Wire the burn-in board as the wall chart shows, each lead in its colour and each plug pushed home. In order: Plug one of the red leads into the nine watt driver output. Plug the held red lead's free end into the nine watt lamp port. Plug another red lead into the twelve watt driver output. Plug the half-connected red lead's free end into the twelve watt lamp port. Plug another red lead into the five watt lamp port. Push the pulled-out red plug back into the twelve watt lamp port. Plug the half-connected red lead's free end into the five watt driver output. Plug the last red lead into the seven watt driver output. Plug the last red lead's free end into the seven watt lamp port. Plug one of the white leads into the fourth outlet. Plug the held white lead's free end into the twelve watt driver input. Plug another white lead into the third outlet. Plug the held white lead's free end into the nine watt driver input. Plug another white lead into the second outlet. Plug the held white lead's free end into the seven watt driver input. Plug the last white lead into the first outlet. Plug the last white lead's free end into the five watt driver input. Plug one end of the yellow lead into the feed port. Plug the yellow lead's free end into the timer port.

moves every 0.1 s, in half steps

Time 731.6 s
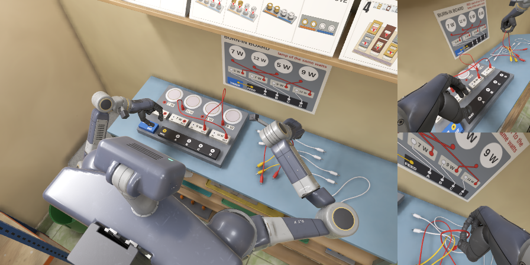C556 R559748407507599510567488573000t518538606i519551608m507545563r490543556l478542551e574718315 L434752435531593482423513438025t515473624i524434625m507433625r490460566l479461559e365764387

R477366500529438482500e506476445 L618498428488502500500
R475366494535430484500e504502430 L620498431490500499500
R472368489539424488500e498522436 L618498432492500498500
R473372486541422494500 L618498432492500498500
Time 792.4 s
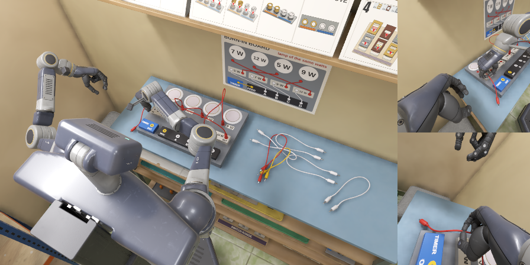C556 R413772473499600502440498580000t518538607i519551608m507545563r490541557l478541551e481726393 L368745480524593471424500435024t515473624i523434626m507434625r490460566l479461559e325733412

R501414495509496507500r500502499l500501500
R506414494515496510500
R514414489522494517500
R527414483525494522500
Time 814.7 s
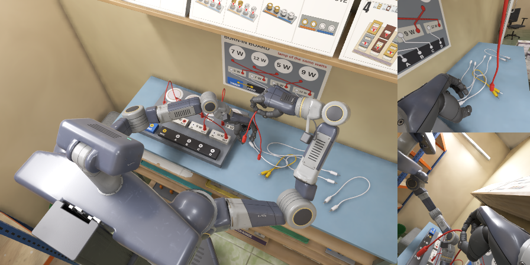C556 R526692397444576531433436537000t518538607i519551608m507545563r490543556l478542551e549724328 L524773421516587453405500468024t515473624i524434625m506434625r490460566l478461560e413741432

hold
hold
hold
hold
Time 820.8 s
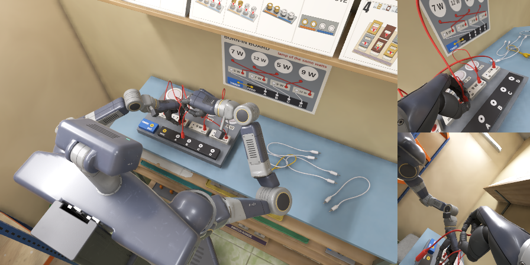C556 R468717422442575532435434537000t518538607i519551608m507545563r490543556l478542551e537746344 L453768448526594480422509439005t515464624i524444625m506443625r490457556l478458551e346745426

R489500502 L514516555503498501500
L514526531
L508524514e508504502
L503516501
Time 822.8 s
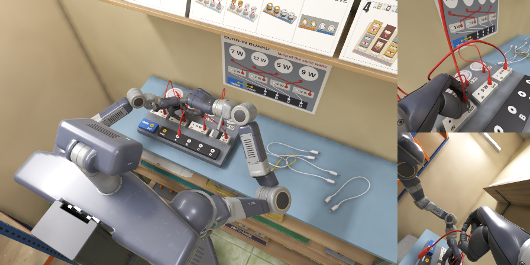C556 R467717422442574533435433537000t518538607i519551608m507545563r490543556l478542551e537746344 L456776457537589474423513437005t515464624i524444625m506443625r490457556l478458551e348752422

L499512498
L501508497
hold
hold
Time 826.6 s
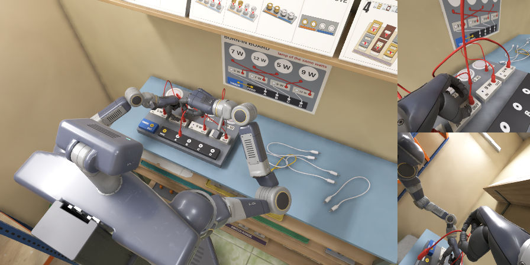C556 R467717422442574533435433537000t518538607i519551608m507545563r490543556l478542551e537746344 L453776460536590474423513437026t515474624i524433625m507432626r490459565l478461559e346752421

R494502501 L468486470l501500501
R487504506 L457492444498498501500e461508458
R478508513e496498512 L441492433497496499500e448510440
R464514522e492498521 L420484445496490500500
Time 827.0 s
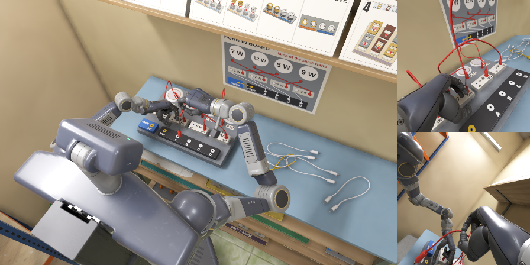C556 R465718424442574533435433537000t518538607i519551608m507545563r490543556l478542551e536746346 L445774452537589475424513436026t515474624i524433625m507432626r490459566l479461560e337754411

R453520531e485502530 L405478466492484502500
R441528542e476502542 L405474497489480502500
R432532550e472502547 L409472524488478503500
R424534555e466500553 L413470538488478503500
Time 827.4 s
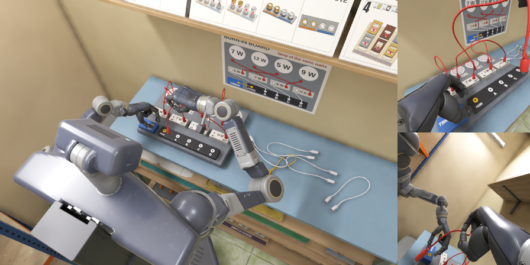C556 R454723432442574532435433537000t518538607i519551608m507545563r490543556l478542551e532746354 L425769448540588475434509426026t515474624i524433625m507432626r490459566l479461560e326752397

R418536558e458500558 L418470542489478502500
R417538557e454500556 L431474537492482502500
R421536555e452500552 L447478528492486502500
R429532550e453500547 L467486515
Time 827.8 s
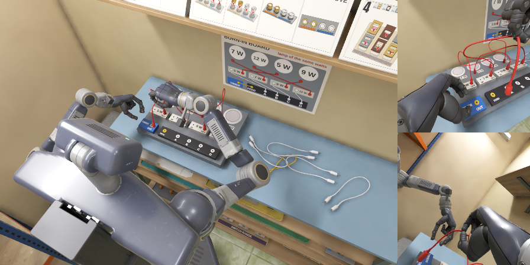C556 R435731445442575532435433537000t518538607i519551608m507545563r490543556l478542551e522746367 L408763456542587474446502416026t515474624i524433625m507432626r490459566l479461560e322747394

R439526542e455500538 L489494504498496501500
R452520533e462500530
R466516525e470500523 L501498497
R477510516e479500515
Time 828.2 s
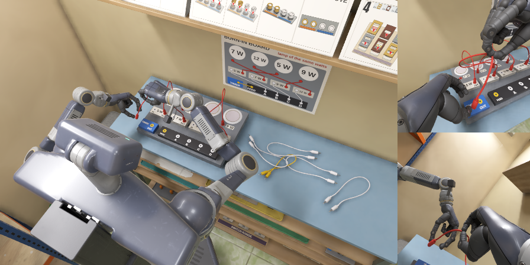C556 R422738456442575532435433537000t518538607i519551608m507545563r490543556l478542551e513745374 L405762458543587474448500414026t515474624i524433625m507432626r490459566l479461560e321747394

R486504508
R494500501
hold
hold
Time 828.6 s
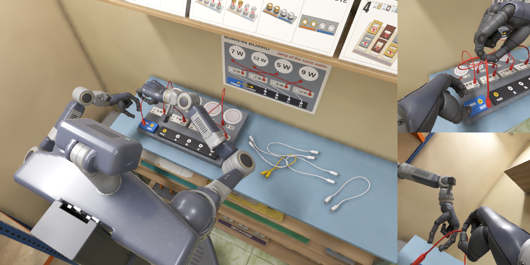C556 R420739457442574533435433537000t518538607i519551608m507545563r490543556l478542551e512745375 L405762458543587474448500414026t515474624i524433625m507432626r490459566l479461560e321746394

hold
hold
R502498496
hold
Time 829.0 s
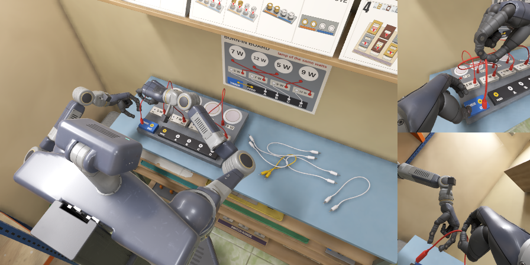C556 R420739457442574533435433537000t518538607i519551608m507545563r490543556l478542551e512745375 L405762458543587474448500415026t515474624i524433625m507432626r490459566l479461560e321747394

hold
hold
hold
hold
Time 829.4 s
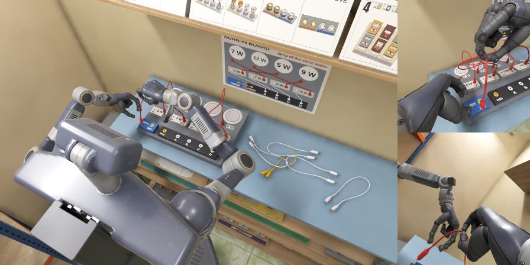C556 R420739457442574533435433537000t518538607i519551608m507545563r490543556l478542551e512745375 L405762458543587474448500414026t515474624i524433625m507432626r490459566l479461560e321747394

hold
hold
hold
L503500486495500508500t500499500i500501500m500501499
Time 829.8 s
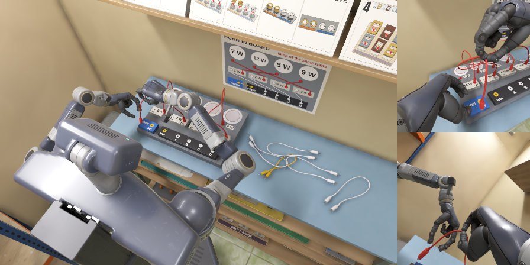C556 R420739457442574533435433537000t518538607i519551608m507545563r490543556l478542551e512745375 L405762458543587474448500414026t515474624i524433625m507432626r490459566l479461560e321747394

L505502478489500516500t501497500m499502499
L506500475487500517500t501493499i500503500m499504499r500500498l500500498
L506500475488498514500t500499500i500501500m500501500r500501500l500500499
L504500484492498510500t500502500i500499500l500500501
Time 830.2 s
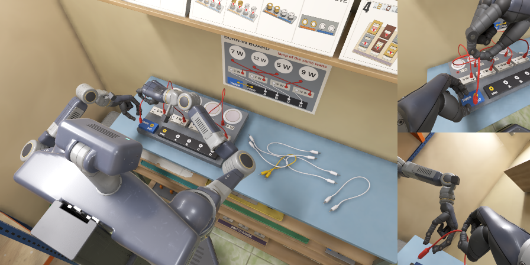C556 R420739457442574533435433537000t518538607i519551608m507545563r490543556l478542551e512745375 L406763453533588466450486415019t516469624i524435625m506435625r490460565l479461558e320741399

L501498495498500504500m500498501r500500501l500500501
hold
hold
L504500495503502501500t500498501i500502500m500502500
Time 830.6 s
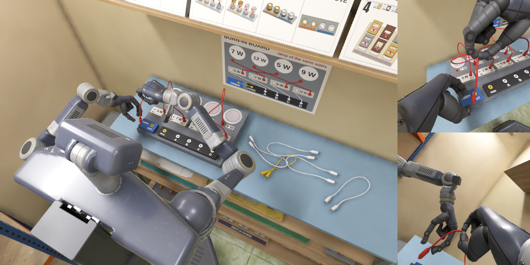C556 R420739457442574533435433537000t518538607i519551608m507545563r490543556l478542551e512745375 L406763453531588465450484415024t515473624i524434625m506434625r490460566l478461559e320740400

L508502493504502502500t500497500i500501500m500502499r500500499
L514502489t500498500i500502500m500502500r501500500
L520500486t500496499m500502499r500500499
L518500487t500501500i500499500m500499500r500500501
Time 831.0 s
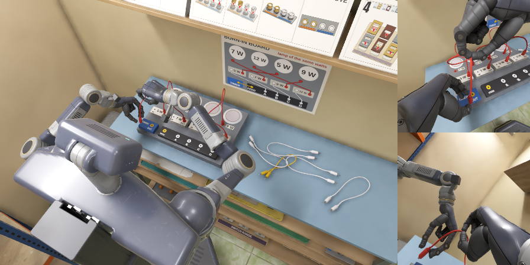C556 R420739457442574533435433537000t518538607i519551608m507545563r490543556l478542551e512745375 L408763451530589466449485415019t515470624i524436625m506436625r490460566l478461559e321740400

L513500490i500501500m500499500
L508498493i500500501m500499501
Li500501500
hold
Lt500497501i500506500m500504500
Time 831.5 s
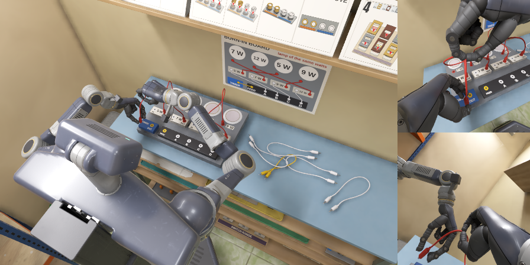C556 R420739457442574533435433537000t518538607i519551608m507545563r490543556l478542551e512745375 L410764450530589466449485415020t515471624i524436625m506435626r490460567l478461559e321740401

Lt500496500i500505500m500506500
Lt500495500i500505500
Lt500495500i500506500m500506500
Lt500496500m500506500
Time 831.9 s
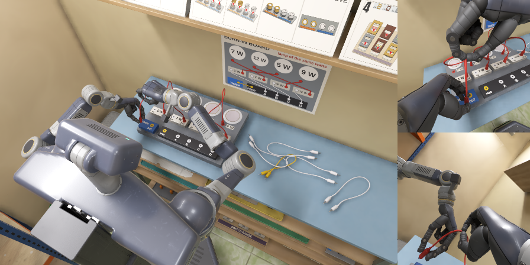C556 R420739457442574533435433537000t518538607i519551608m507545563r490543556l478542551e512745375 L410764450530589466449485415011t515467624i524441626m506441626r490460567l478461559e321740401

Li500502500m500506500
Lt500500499i500500499m500506499
Lt500493498i499505498m500502498r500500499
Lt501488497i499507498m500503498r500500497l500500498
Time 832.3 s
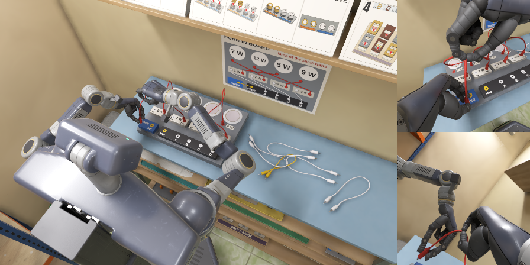C556 R420739457442574533435433537000t518538607i519551608m507545563r490543556l478542551e512745375 L410764450530589466449485415007t515467625i524444625m506446626r490460566l478461559e321740401

Lt501487497m500502498l501500497
Lt501489497m500504498r500500497
Li498507498r500500497l501499497
Lm499505497r500500497
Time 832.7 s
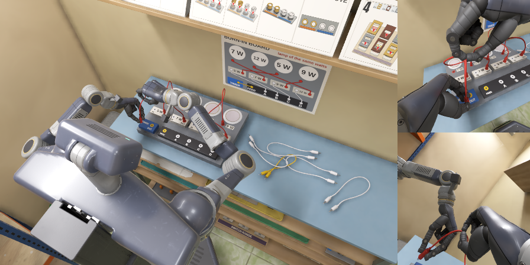C556 R420739457442574533435433537000t518538607i519551608m507545563r490543556l478542551e512745375 L410764450530589466449485415005t515465625i525444626m507444626r490460563l479461556e321740401

hold
Lr500500497l500500498
Ri502492495 Lt502489496l500500498
R501498497499500498500t500500502i500501501m500500502r500499502l500500501 Lt502488496m500505498r500499497l500500498
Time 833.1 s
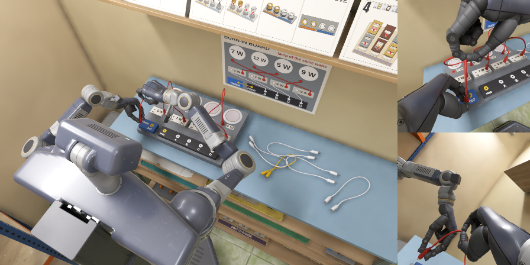C556 R420739457442574533435433537000t518538607i519551608m507545563r490543556l478542551e512745375 L410764450530589466449485415005t515465625i524444626m506445625r490460559l479460553e321740401

R501496497496500493500t498487507i497519508m500500504r500499504l501498505 Li498508497l500499498
R501492495489498478500t497474509i496532509m500497508r501497507
R501488495480498463500t497477507i497530506m500499509r500498507l501498506 Lr499499499
R506478494474500453500t497483504r500499505e491378547 Lt502488496l500499499
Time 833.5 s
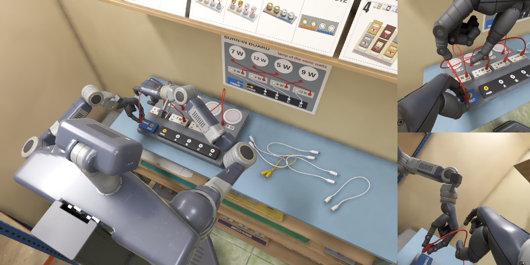C556 R421738456454585525425448541030t515516616i515579618m507543571r490540563l479539556e512734380 L410764450530589466449485415005t515465624i524444626m506445625r490459557l478459552e321740401

R514468492473500451500t499492501i500506500r500500502e482376539 Lt502487496m500506497r500499499
R526450485480502463500r500500502l500500502e484398524 Lr500499499
R535438477488502477500l500500501e499430505
R533446478494500490500t501500500e509456495 Li498509497r500499499
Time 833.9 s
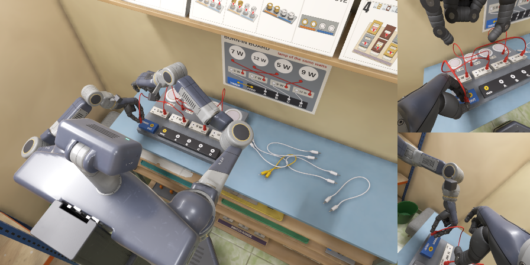C556 R426728453481598511415478548041t514508617i515585617m507544574r490540566l479539560e510712385 L410764450530589466449485415005t515465624i524444626m506445625r490458556l478458551e321740401

R523462484 Lt503487496
R512482493
hold
hold
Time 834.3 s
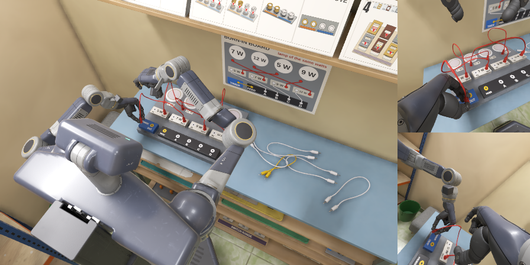C556 R430723452482598510415479548041t515509617i515585617m507544574r490540566l479539560e512708385 L410764450530589466449485415005t515465624i524444626m506445625r490457556l478458551e321740401

hold
R513500490500504500500
R528498481500510500500 L502498499
R551498469499518498500 L504500502504504500500
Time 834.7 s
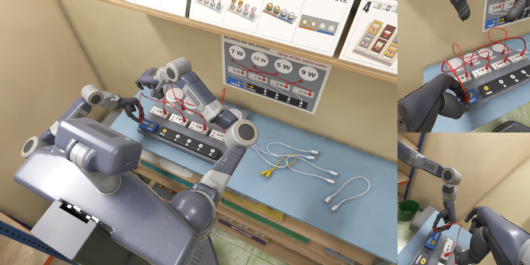C556 R432723450482598510417479551041t515509617i515585617m507544574r490540566l479539560e515709383 L410764450530589466449485415005t515465624i524444626m506445625r490457556l478458551e321740401

R574498456498526497500t500502497i500495494 L504502507511512498500
R593498444498534497500t501512489i501488490e579488434 L511504522517522497500
R603498438497538495500i501489492e583482417 L518504538523532495500
R606500436495540496500t501509493i501491496e575482411 L527504556526536493500
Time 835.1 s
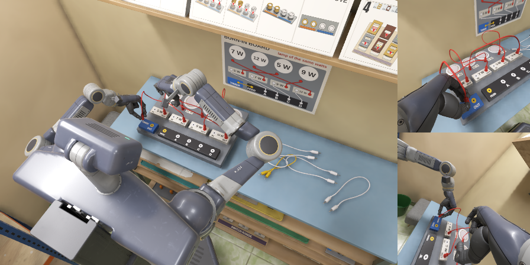C556 R452723439488598513431482571025t516518608i516575609m507544574r490540566l479539560e532706368 L412765456527592472436496424005t515465624i524444626m506445625r490457556l478458551e324742404

R607500438493540497500t501507498i501490499e564484408 L533500571525532494500
R607498438493540497500t501509500i501490500 L538498578519524496500
R609500437492540495500i501495500 L543498579512514497500e545486566
R609502437492540495500t501506500i500496500 L546498580e549478566
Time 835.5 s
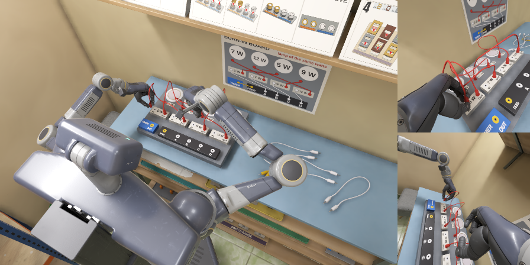C556 R476724425494599512457487589011t517528607i518564608m507544574r490540566l479539560e545704346 L421765474526595480422508438005t515465624i524444626m506445625r490457556l478458551e333741417

R607506438493540497500t500496499i500498499 L545498578e554478563
R607526438495540499500t500498499i501495498m500500499r500501498l500500498 L537506566t501486496e551486549
R611552440495538499500t500501500i500499500m500500501r500501500l501500500 L530516550e541496534
R617580453492538498500 L519530531e529506517
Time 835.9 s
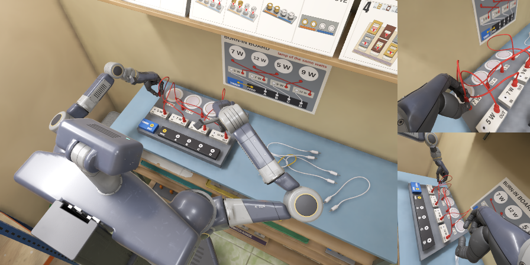C556 R501730412498600509486491599009t517528606i518561607m507544573r490541565l479539559e550708322 L429767489526595480422508438005t514465625i524444626m506445625r490457556l478458551e344738428

R625602471492540498500t501504500r500500501l500500501 L508542514502500499500
R639612498495540499500t500501499i500498499m499500500e492558444 L502546503
R652618520496540500500t500502500i500501500e491554473 L500542500
R660620541494540501500i500501500e494552513 L500530500
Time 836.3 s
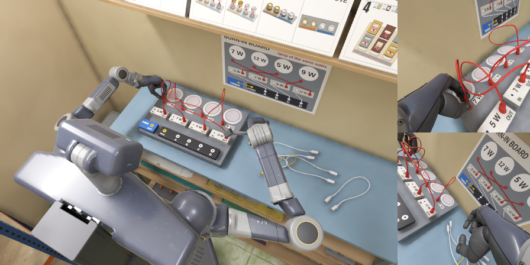C556 R532755410500600504517496598006t517531606i518561607m506543574r490541566l479539560e549721308 L431777491526595481422509438005t514464625i524445626m506445626r490457556l478458551e346742428

R659620554495536499500e496546544 L499516498
R636608556496530498500e496540556 L499506498
R604590549499522498500e495532561
R565562538499512498500
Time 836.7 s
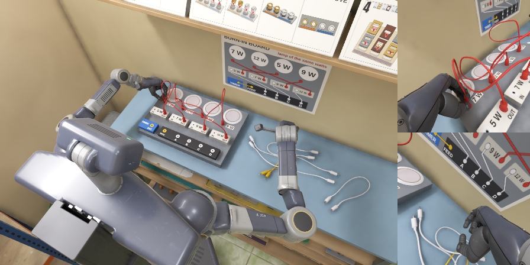C556 R560777420499600500538500593006t517532606i518562608m506544574r490541566l479539560e548730319 L431779491526595481422509438005t514464625i524445626m506445626r490457556l478458551e347743427

R532536525501506497500
R511514514
hold
hold
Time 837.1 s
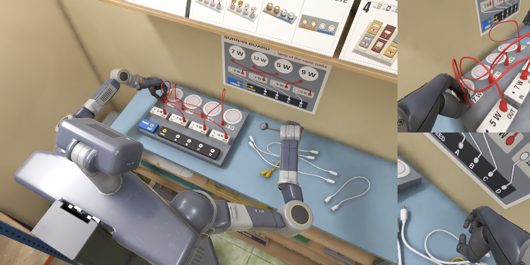C556 R567784425500600500541500591006t517532606i518562608m506543574r490541566l479539560e547732323 L431779491526595481422509438005t514464625i524445626m506445626r490457556l478458551e346743427

hold
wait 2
R497498499
R497498502
hold
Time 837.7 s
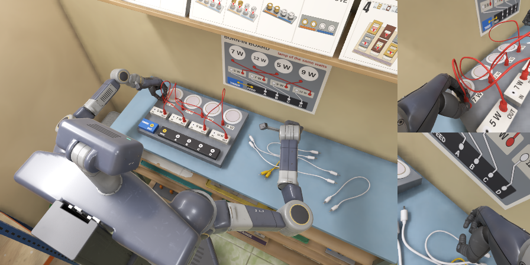C556 R567784425500600500541500591006t517532606i518562608m506543574r490541566l479539560e547732323 L431779491526595481422509438005t514464625i524445626m506445626r490457556l478458551e346743427

hold
hold
L497504499498500497500
L496508500496500493500
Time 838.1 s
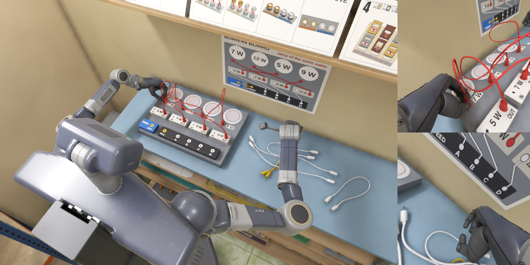C556 R567784426500600500541500591006t517532606i518562608m506543574r490541566l479539560e547732323 L430780491528594480422510438005t514464625i524445626m506445626r490457556l478458551e347744427

L498510501497500495500
L498510501498500497500
L499510498
L499508498
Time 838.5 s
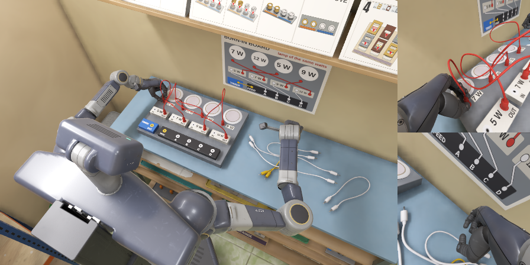C556 R567784426500600500541500591006t517532606i518562608m506543574r490541566l479539560e547732323 L430782492530593479423511438004t514464625i524445626m506445625r490457556l478458551e347746426

L499508498
hold
hold
hold
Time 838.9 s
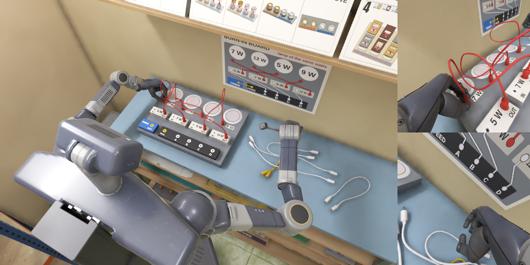C556 R567784426500600500541500591006t517532606i518562608m506543574r490541566l479539560e547732323 L430782492530593479423511438004t514464625i524445626m506445625r490457556l478458551e348746426

hold
R499498498
Lt503481493i497511495m499508496
L498508497t503478492i497513495m499510496
L498510497t503477491m499510495
L498512497
